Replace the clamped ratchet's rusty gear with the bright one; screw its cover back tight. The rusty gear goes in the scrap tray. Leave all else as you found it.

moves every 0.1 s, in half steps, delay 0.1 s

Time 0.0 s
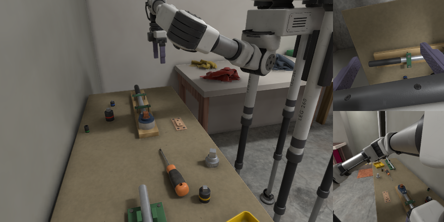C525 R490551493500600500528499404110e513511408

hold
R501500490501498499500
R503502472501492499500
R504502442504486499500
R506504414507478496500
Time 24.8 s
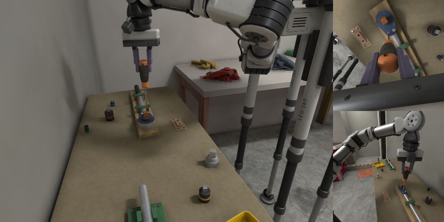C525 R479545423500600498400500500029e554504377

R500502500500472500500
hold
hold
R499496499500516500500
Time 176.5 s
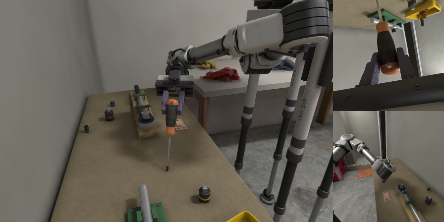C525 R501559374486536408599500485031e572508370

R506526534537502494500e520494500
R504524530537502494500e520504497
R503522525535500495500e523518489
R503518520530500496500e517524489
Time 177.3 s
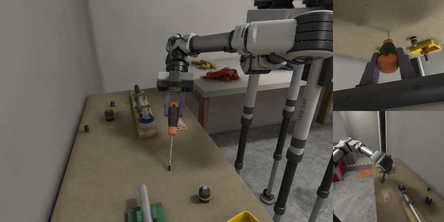C525 R502568385489572431599500485030e577513367

hold
R499500499501500501508
R499498499501500501490
R499484499503498500500
R499464499
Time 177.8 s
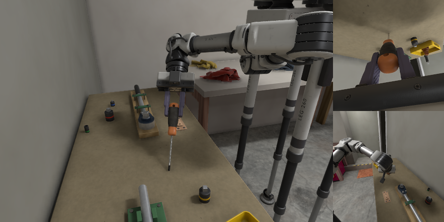C525 R502568385489573432599501485030e577514367

R494434497504494499500
R493410496506492500500
R487396499508490500500
R484396504508486500500e483464517
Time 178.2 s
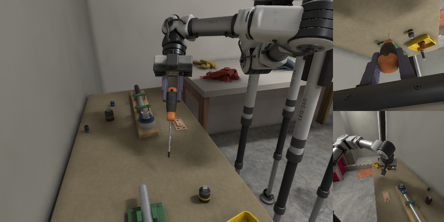C525 R501553385492575435599501490029e578509369

R475410523514480503500
R466430543518474504500e445464527
R461454557520472505500e439462533
R458472563521472507500e441468532
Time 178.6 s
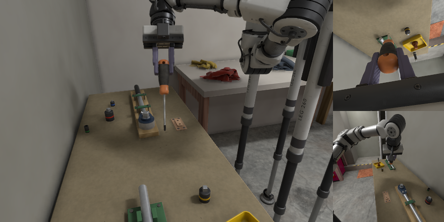C525 R495536390501582443600503505029e571502373

R460482564523472508500e445478527
R462486561523470508500e448486524
R465486561523470508500e452492523
R465488561523470508500
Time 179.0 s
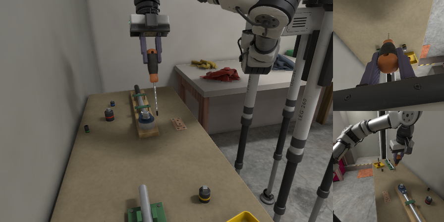C525 R487532403507590458596506527029e559496379

R468490561523472508500
R471490558521472507500
R474490558523470508500
R474494555523470508500
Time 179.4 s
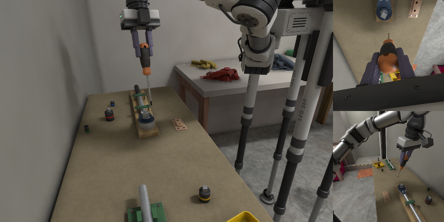C525 R481530416509596474588504547029e551496384

R481504545523470508500
R489518534521472510500
R499538518521472513500
R504550504520474514500
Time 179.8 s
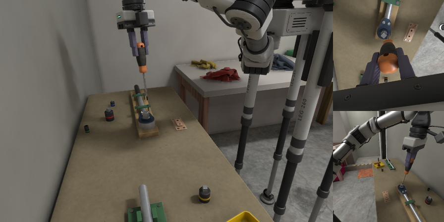C525 R477532425506599491576501565029e548497384

R508548494514478511500
R508536491509478508500
R506520494504448504500e515516484
R503506497501410501500e506504494
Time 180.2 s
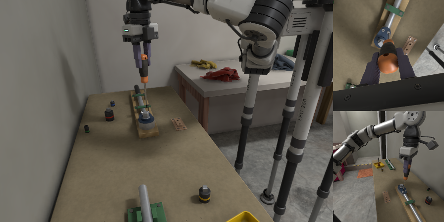C525 R479540424499600500565500576029e554503378

R500500500500388500500e500500500
R500498500500382500500e499500501
R500500500500382500500e500496503
R499500499500382500500e497500500
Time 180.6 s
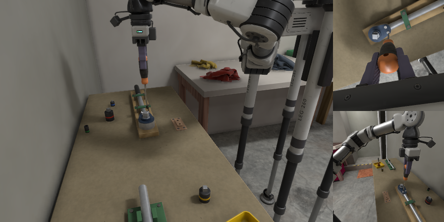C525 R479541424498600500500500600029e555504377

R500500500500384500500e499498501
R500500500501384499500e497502500
R501500499501382499500e496500501
R501498499500382500500e500494503
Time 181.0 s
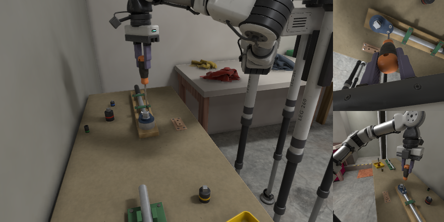C525 R479541424499600499426500567029e554503377

R500500500500382500500e500494503
R501500501500390500500e501494504
R500500500500428500500
hold
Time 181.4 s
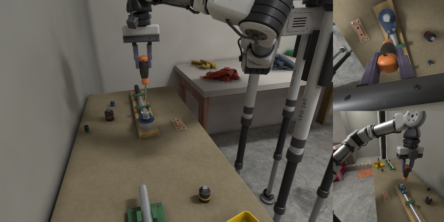C525 R479541424500600498401500484029e554502378

hold
hold
R500504500
R500506500
R501506499
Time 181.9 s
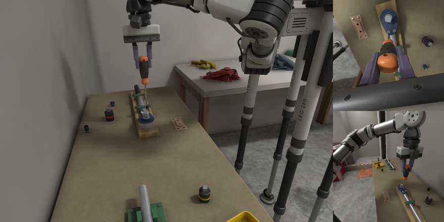C525 R479542424500600498402500479029e554502378

R500506500500498500500
R500510500
R500512500
hold
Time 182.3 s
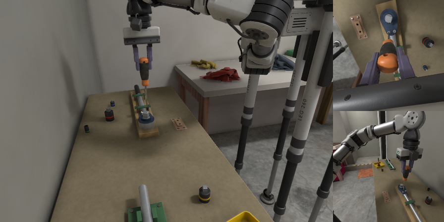C525 R479543424500600498402500479029e554502378

R500504500
hold
hold
R500504500501546499500
R500506500500590500500
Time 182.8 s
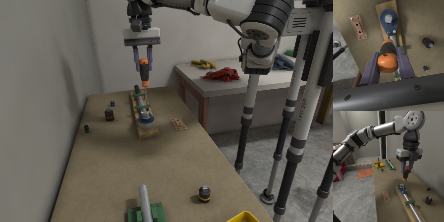C525 R479544423500600498402500479029e555502378

R500506500500612500500e479552482
R500504500500614500500
R500504500500616500500e489530492
R500504500500616500500e496518496
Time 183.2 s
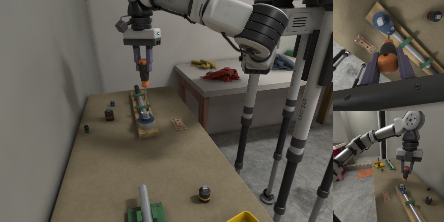C525 R479544424499600498411500546029e551511375

R499504501500616500500e500508497
R499504501500614500500e499506499
R499504501500614500500e501500499
R500504500500616500500e500506497
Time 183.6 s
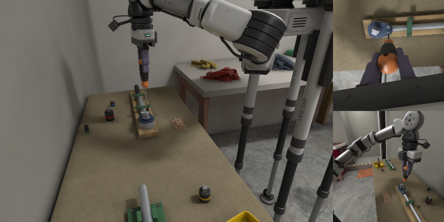C525 R479544424498600499473501596029e551513374

R500504500500616500500e501502499
R500504500501614499500e499508499
R499504501501614499500e501502499
R499504501500616500500e499504499
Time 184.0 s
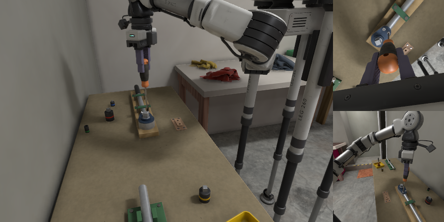C525 R479544424498600500551501586029e551513374

R500504500500616500500e503496500
R500504500500614500500e497504500
R500504500501614499500e500500500
R500504500500616500500e494508500
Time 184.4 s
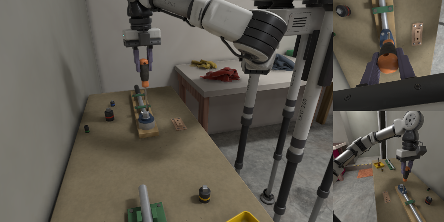C525 R479544424499600501597500523029e551513374

R501504501500616500500e499498501
R501504501500614500500e494506500
R500504500501614499500e499498501
R500504500501616499500e496500501
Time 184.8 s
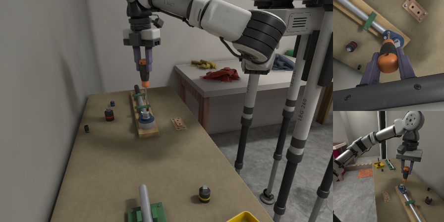C525 R479544424500600501584500445029e550513374

R500504500501616499500e500494503
R501504501500608500500
R501504501500570500500
hold
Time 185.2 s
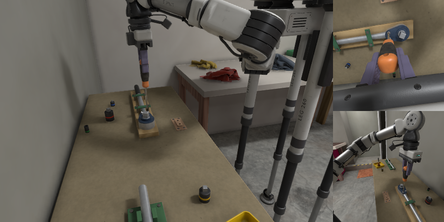C525 R479544423501600500520500402029e550513375

hold
hold
R499496501501486499500
R499492501501464499500
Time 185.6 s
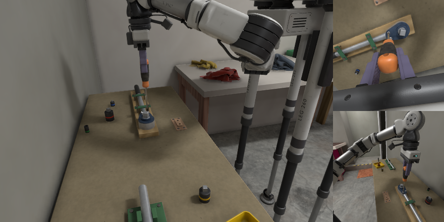C525 R480544424501600500508500400029e549514374

R501492501501430499500e516466507
R501496501501402499500e521456510
R500496500500386500500
R499498499500382500500e518470507
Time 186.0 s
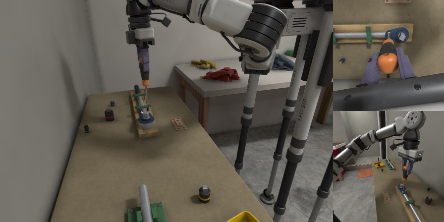C525 R480543424502600501541500409029e552508376

R500500500500382500500e513482504
R500500500500384500500e503502497
R500500500500384500500e503502497
R500500500501382501500e503502497
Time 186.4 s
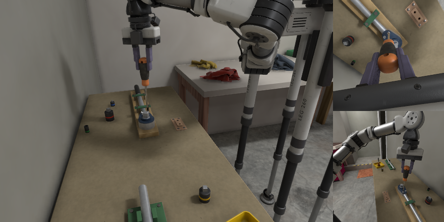C525 R479543424501600501598500479029e554504377

R500500500500382500500e501502499
R500498500500382500500e503498500
R499500499501382499500e500502500
R499500499501382501500e504496501
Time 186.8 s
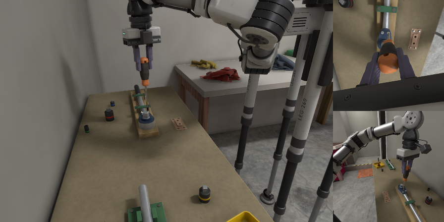C525 R479543424499600501581500558029e555504376

R500500500501382501500e500500500
R500498500500382500500e497500500
R500500500501382499500e499498501
R500500500500382500500e497498503
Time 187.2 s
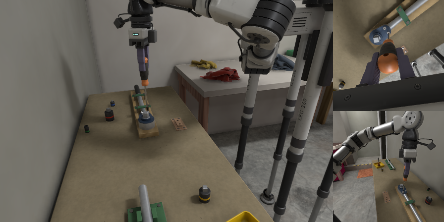C525 R479543424498600500511500599029e555504376

R500500500500382500500e500496503
R500500500500382500500e496500501
R500500500501382499500e494502500
R500500500500382500500e499498501
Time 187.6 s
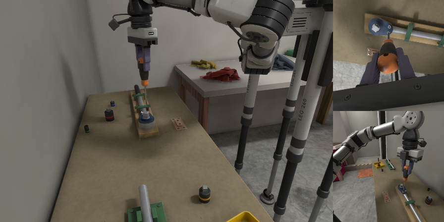C525 R479543424499600499434500575029e555504377

R501500499500382500500e496502501
R503498500500390500500e500496503
R500498500501428499500
hold
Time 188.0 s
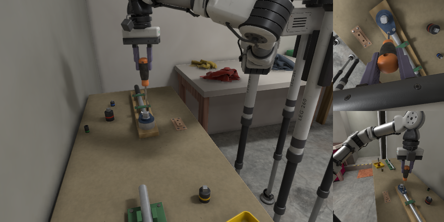C525 R479543423500600498400500503029e554504377

hold
hold
R500500500499488501500
R497498500500478500500
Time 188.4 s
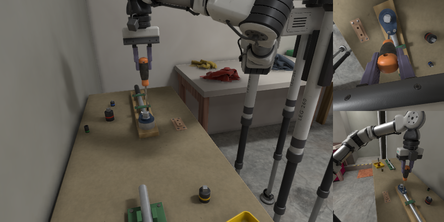C525 R479543423501600498401501490029e554503377

R497500500500482500500
R499504499
R500510500
R500510500
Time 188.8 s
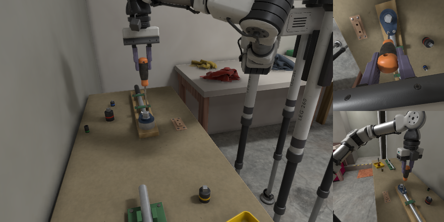C525 R479543423501600498402500479029e555501378

R500508500
R500504500
hold
hold
R499504499501544501500
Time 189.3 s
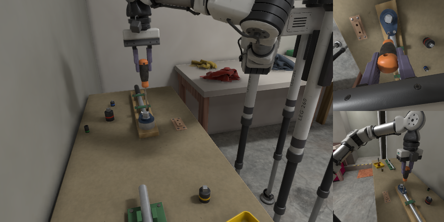C525 R479544423501600498402500479029e554502378

R499504499500588500500
R499504499500612500500
R500504500500616500500
R500504500501616501500
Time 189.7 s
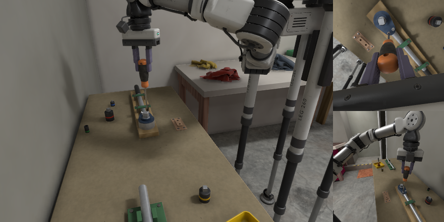C525 R479544423500600498407501537029e552507376

R500504500501616501500e491528492
R499504501500616500500
R499504501499616501500e503504497
R499504501500614500500e503504497
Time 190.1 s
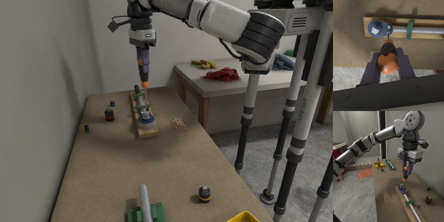C525 R479544423499600499454500589029e550513374

R500504500501614501500e507498499
R500504500500616500500e500508497
R500504500500616500500e504500499
R499504501500616500500e501500499
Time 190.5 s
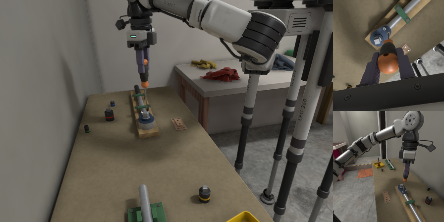C525 R479544423499600500542500591029e550513374

R499504501500616500500e503496500
R499504501500616500500e499504499
R500504500501616501500e501502499
R500504500501616501500e499506499
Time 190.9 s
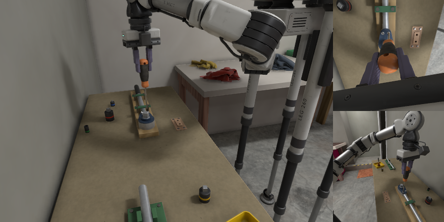C525 R479544424500600501595500533029e550513374

R500504500500616500500e500500500
R499504501500616500500e494506500
R499504501500614500500e497502500
R500504500500614500500e497504500
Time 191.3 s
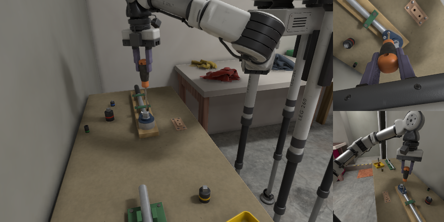C525 R479544424501600501589500454029e550513374

R500504500500616500500e500500500
R500504500500616500500e501494501
R500504500500608500500e501494501
R500504500500572500500
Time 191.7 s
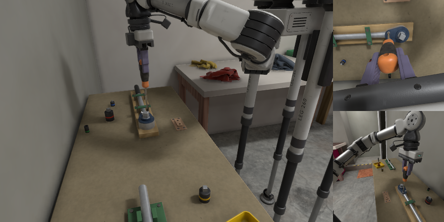C525 R479544423502600500529500404029e550512375

hold
hold
hold
R500498500500486500500
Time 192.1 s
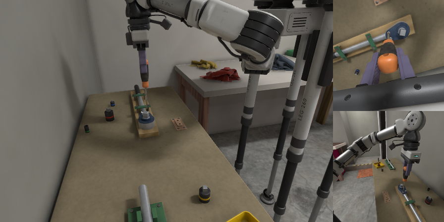C525 R479544423502600500508500400029e549513375

R500492500500464500500
R500490500501430501500e517466508
R500494500501402501500e523456511
R500498500501388499500
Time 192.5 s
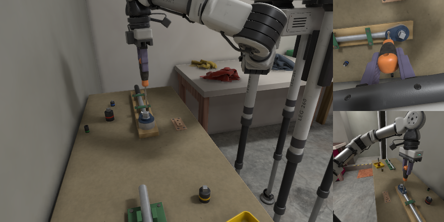C525 R479543424501600500541500409029e551509376

R499500501501384499500e510482504
R499500501500382500500e501502499
R500500500500382500500e503502497
R500498500500382500500e503504497
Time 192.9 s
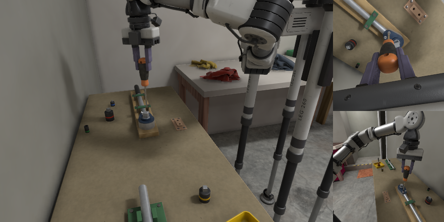C525 R479543424501600501595500469029e554505377

R500498500500382500500e504500499
R500500500501382501500e501502499
R499500499500382500500e501502499
R499500499500382500500e503498500
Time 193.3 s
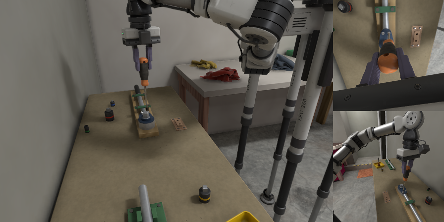C525 R479543424499600501587500550029e554505376

R499500499501382499500e500500500
R500500500501382501500e503498500
R500500500500382500500e500500500
R500500500500382500500e497502500
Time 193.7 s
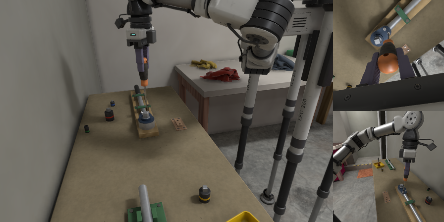C525 R479543423498600500521500598029e555505376

R500500500500382500500e499496501
R500500500500382500500e500494503
R501498499501382499500e501490504
R500500500501382499500e499500501
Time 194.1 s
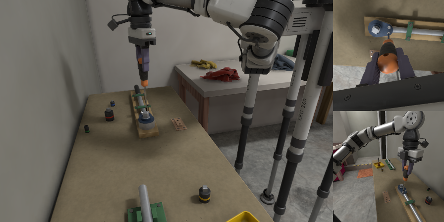C525 R479543423499600499442500581029e554504377

R500500500500382500500e499498501
R500500500500384500500e497502500
R500498500500390500500e499498501
R500500500500428500500
